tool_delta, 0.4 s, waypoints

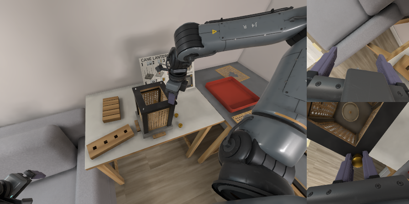R 92 419 389, 0 100 0, 48 0 88, 24. L -469 556 54, -19 96 18, 45 -7 89, 94. Base. Head -63 48. Camera 683, 0 75 66, 100 0 0

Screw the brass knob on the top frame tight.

R500501500500500598476 L500500500500500500500 B500500500
